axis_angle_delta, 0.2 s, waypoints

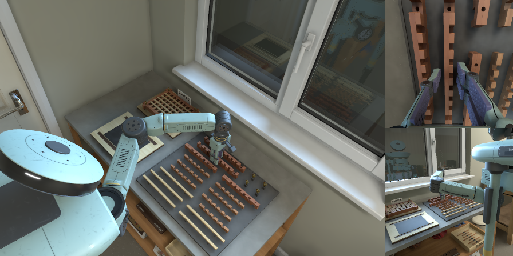R 794 88 45, 0 0 -100, -99 -14 0, 32. Base. Camera 141 -542 1250, 41 52 -75, 81 -58 4

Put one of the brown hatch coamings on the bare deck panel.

position: 0.0 0.0 -0.1; gripper: 0.0
base: -0.1 0.0 0.0
